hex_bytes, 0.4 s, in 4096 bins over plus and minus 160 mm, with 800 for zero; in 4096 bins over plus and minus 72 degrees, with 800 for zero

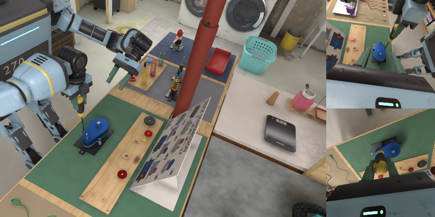R -223 661 617, 1 100 -2, 49 1 87, 32. L -100 614 708, -43 61 -67, -84 1 54, 55. Base. Camera 884, 12 71 69, 99 -16 0

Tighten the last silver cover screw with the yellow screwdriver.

80580C8017F47FC2F5FF6800800800800800800800800800800
